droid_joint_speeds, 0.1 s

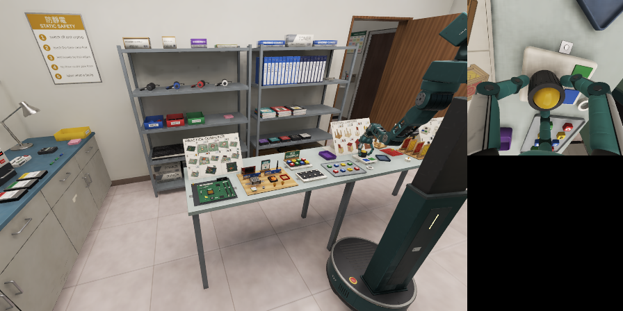R joints 18 27 67 6 -63 168, 545 -144 54, -14 2 -99, -98 13 14, 61, tips 0 -39 152, 33 19 152, -34 20 152. Torso joints 811. Base. Camera -782 1083 810, 88 -9 -46, -11 -99 -2

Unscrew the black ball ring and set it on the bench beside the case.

[0.00, 0.01, -0.03, 0.00, 0.02, 0.00, 0.64, 0.000, 0.012, -0.003, -0.016, -0.006, -0.004, 0.011, -0.006, -0.004, 0.000, 0.000, 0.000, 0.00]
